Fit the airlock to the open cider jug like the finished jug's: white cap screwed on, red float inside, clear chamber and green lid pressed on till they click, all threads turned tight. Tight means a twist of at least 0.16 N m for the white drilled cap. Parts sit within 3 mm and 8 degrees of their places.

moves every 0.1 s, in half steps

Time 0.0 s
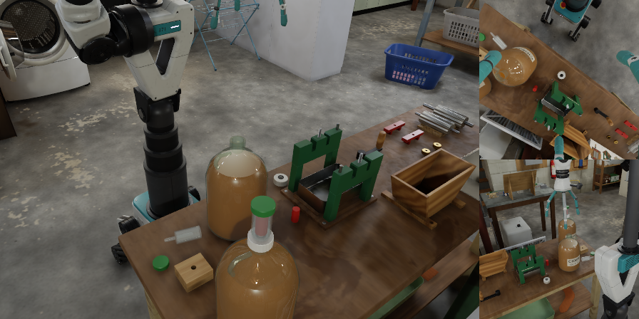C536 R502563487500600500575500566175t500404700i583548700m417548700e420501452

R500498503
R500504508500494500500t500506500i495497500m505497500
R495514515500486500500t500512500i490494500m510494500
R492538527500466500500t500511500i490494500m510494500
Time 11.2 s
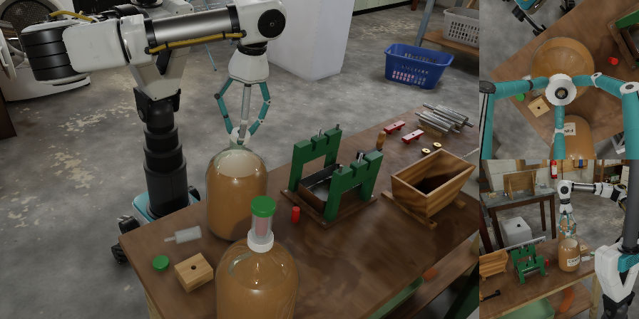C536 R499616436491599505587510451038t500477698i523514699m477514699e421557409

R494508506501488499500
R494504506501484499500
R493502507501482499500
R493500507500480497500
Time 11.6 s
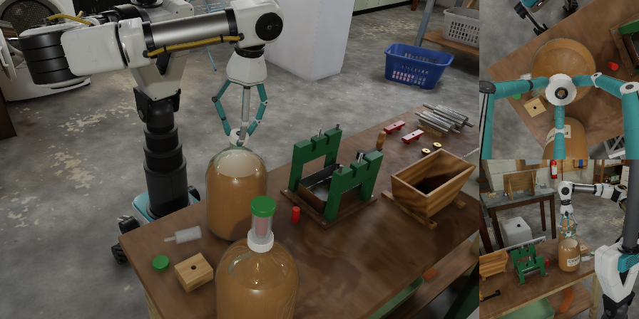C536 R498617436492600505591510459038t500477698i523514699m477514699e420559408

R493500507497478494500t500523493i464482485m537481485
R493500507495478489500
R493500507493478487500i464481485m536482485
R496500507493480487500
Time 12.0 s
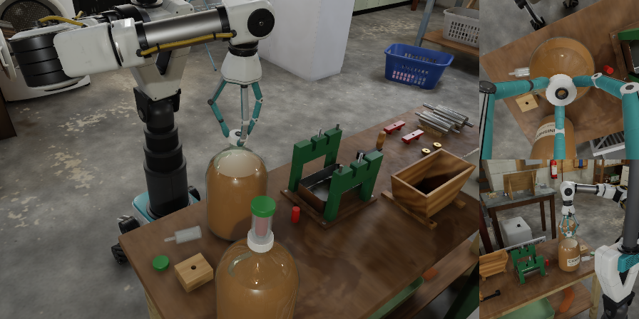C536 R498617436497600502596503471038t500478698i522515699m477514699e417559407

R497502506495482491500
R500504503499486496500e486504497
R503504503
R503504503500496500500
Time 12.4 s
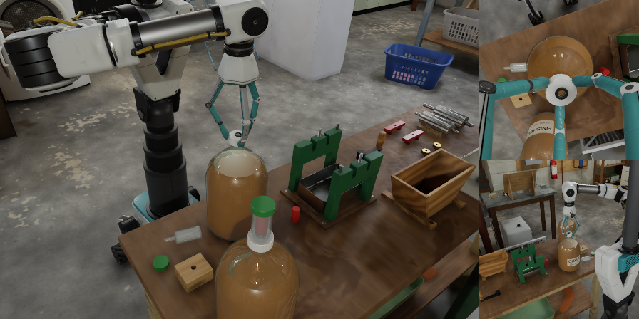C536 R498618436500600500597500477038t500478698i522515699m477514699e415560407

hold
hold
R503502503500544500500
R503502503500590500500
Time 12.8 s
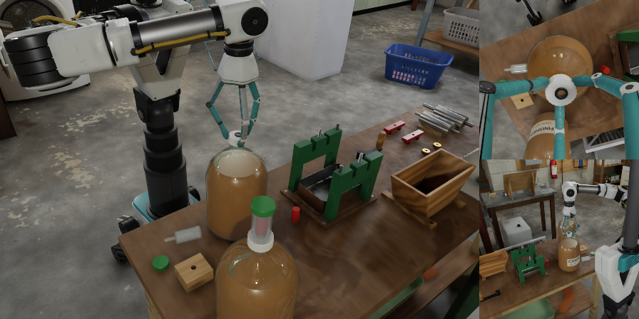C536 R498618436500600500595500468038t500477698i522514699m477514699e415559407

R503502503500626500500e493486501
R503502503500638500500
R503502503500642500500
R503502503500644500500e494480506
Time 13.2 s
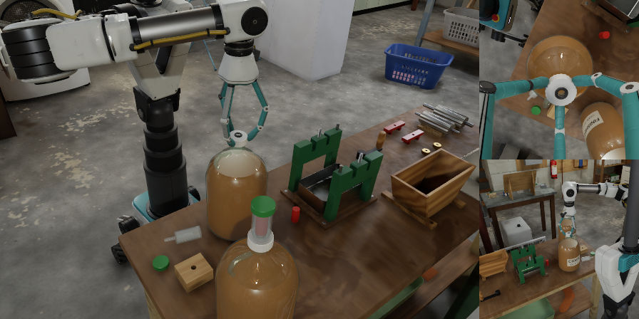C536 R498618437500600500547500412038t500477698i523514699m477514699e415557408

R503504500501646501500
R503502500500646500500
R503504500500646500500
R503504500500646500500t500522493i464483485m536482484e494482506
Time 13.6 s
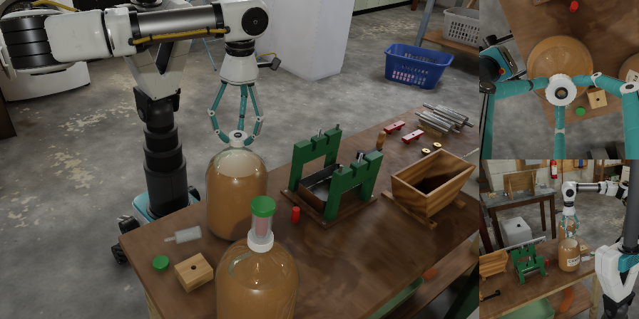C536 R498618437500600500469500405038t500477698i523514699m478514699e415553409

R500504500500646500500
R500504500500646500500
R500504500500646500500e494476508
R500504500501646501500
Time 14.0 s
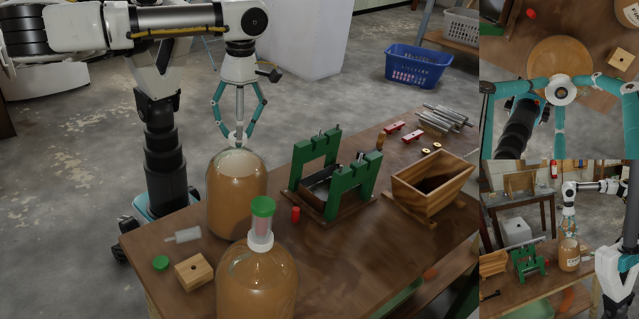C536 R499618436500600500415500448038t500477698i523514698m478514698e414550410

R499504499501644501500
R499504499500644500500
R497504500500646500500e491478508
R497504500500646500500
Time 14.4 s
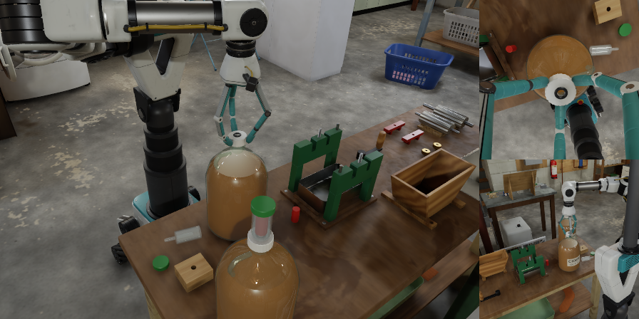C536 R499618436500600500406500535038t500477698i523514698m478514698e413546411

R497506500500646500500i463484486m535482486
R496506501500646500500e491474511
R497506503500646500500
R497506503500646500500
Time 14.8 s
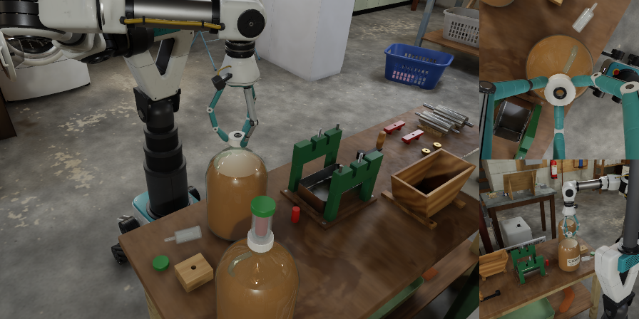C536 R498618436500600500460500592038t500476699i522513698m477513698e412541413

R497504503500644500500e494472514
R497504503499644501500
R498504504499644501500
R497504506499646501500
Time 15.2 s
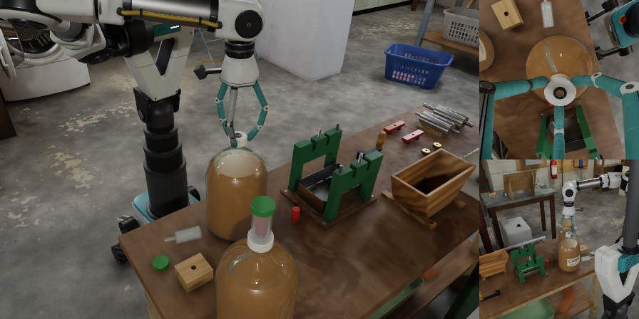C536 R498618436500600501538499593038t500476699i522513698m477513698e412536416

R497504506499646501500e498464521
R498504504499638501500
R498504504499600501500
R498504504499558501500
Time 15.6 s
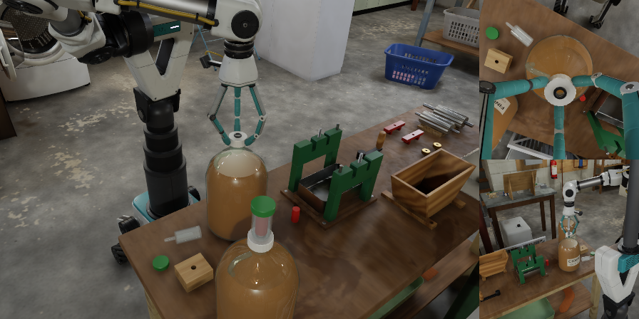C536 R498618436500600501588499548038t500476699i522514698m477513698e411530419

hold
hold
hold
hold
R500498503500500500500
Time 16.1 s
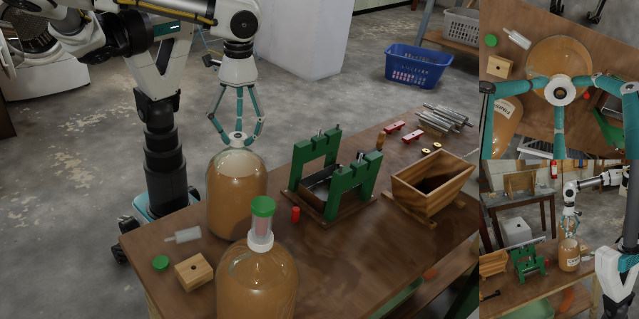C536 R498618436501600501591499542038t500476699i522514698m477513698e411529420

hold
hold
hold
R500498503500500500500
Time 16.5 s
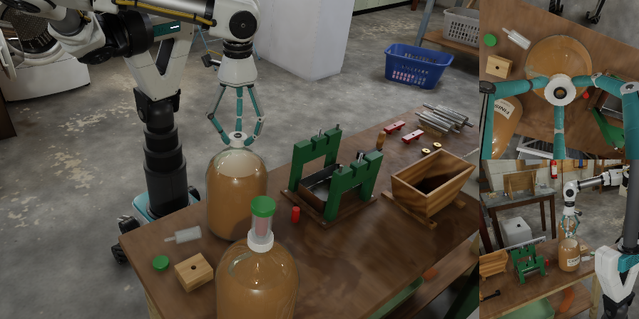C536 R498618436501600501591498542038t500476699i522514698m477513698e411530420

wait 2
Rt500524492i464484486m537484485
Rt500517495i474489492m526488491
Rt500505499i492497498m508496498
Rt500499500i501500500m499500500
Rt500499500i501500500m499500500
Rt500498500i501501500m499501500
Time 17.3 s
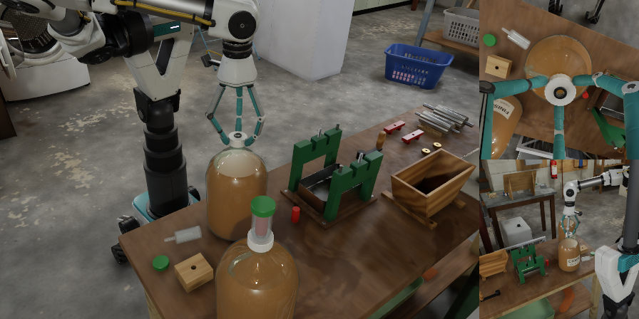C536 R498618436502600502591498542042t500474699i524515698m475514699e410530419

Rt500498500i501501500m499501500
Rt500494500i505503500m496503500
Rt500494500i505502501m496503501
Rt500495500i503501501m497501501
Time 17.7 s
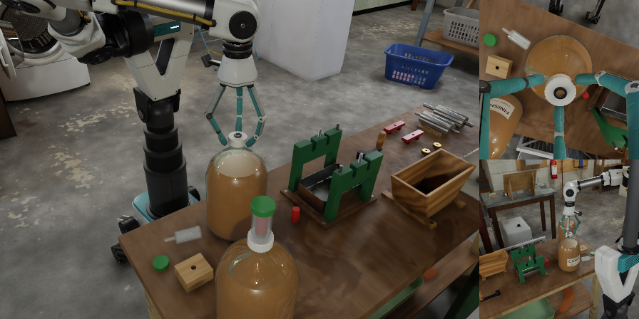C536 R498618436501600502591498542050t500469699i527517698m472516699e411530419

hold
R501498504499490501500
R501502504497450503500
R501504504496406501500
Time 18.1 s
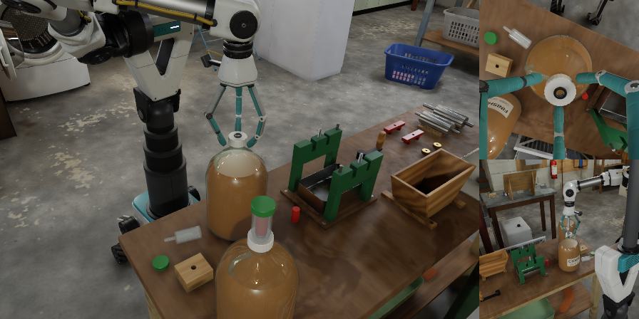C536 R498618436501600501589499545055t500466699i529517699m470517700e411530419

R501504501499374501500
R500502500500360500500e498538477
R501500501500356500500
R501498501499354499500
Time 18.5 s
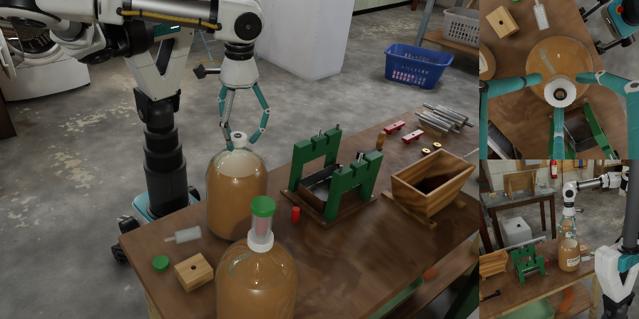C536 R498619436500600501532499595055t500466699i529517699m470517700e412536416

R501498504500352500500
R503498503500352500500e502536482
R503498503500352500500
R503498503499352499500
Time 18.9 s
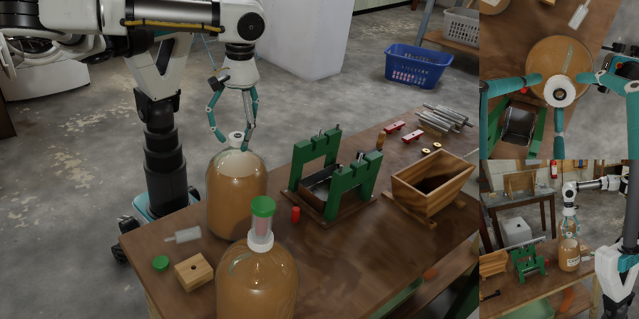C536 R498619436500600501452500588055t500466699i529517699m470517700e412541413

R501498504499352499500e500532486
R501498504500352500500
R501498504500352500500
R501498504500354500500e505526490
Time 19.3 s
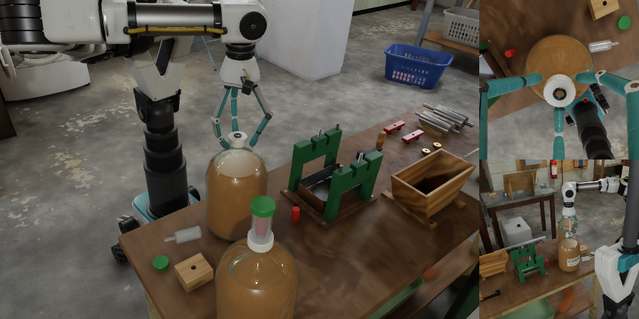C536 R498619436500600500406500534055t500466699i529517699m470517700e413546411

R500498503500354500500
R500498506500352500500
R500498506500352500500
R500498506500362500500t500503500i497498500m503499500e503526492
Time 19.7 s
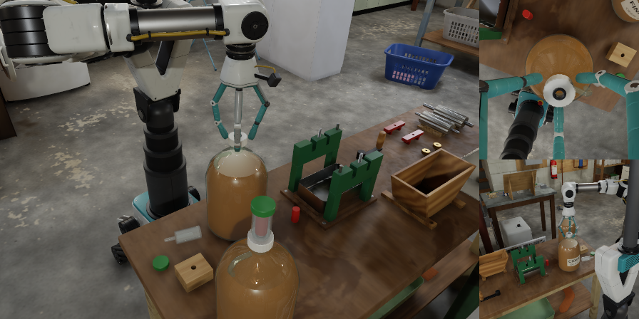C536 R499619436500600500417500445055t500466699i529517699m470517700e414551410

R498498504500404500500t500504500i496497500m505498500
R500498503499446499500t500504500i496497500
Rt500504500i496498500m504497500
R501498504500494500500t500504500i496498500m504497500
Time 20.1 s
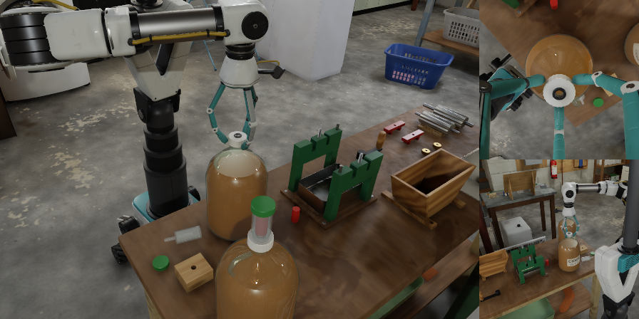C536 R498619436500600500446500416045t500471699i525514699m475515700e414552409

Rt500504500i496498500m504497500
Rt500501500i498499499m503499499
Rt500511497i484491495m516491495
R500498503t500521493i472483489m528483489
Rt500526491i465479485m535479485
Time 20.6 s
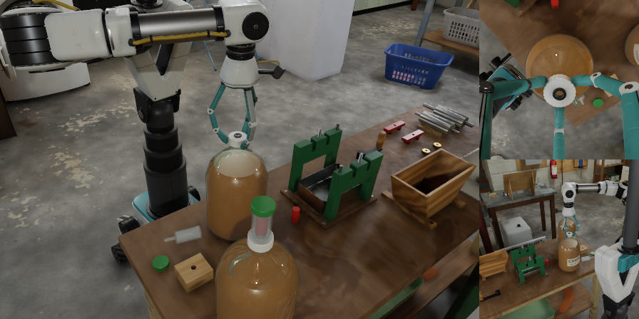C536 R498619436500600500447500415039t500475698i522513699m478513699e414552409

R500496503500510500500
R500496503499550499500
R501496501499594499500
R501496501500628500500e493478507
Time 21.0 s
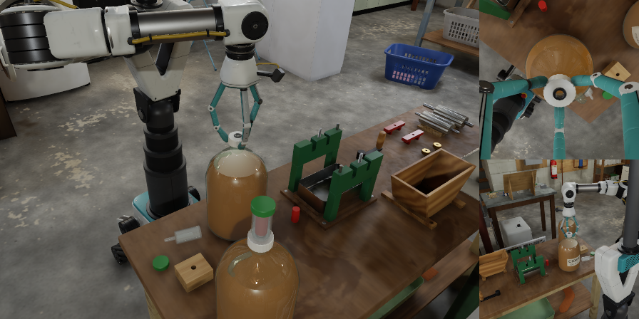C536 R498619436500600500424500435038t500475698i522513699m478513699e414552409

R501498501500642500500
R501498501500648500500
R500498500500648500500
R500498500500648500500e493474510
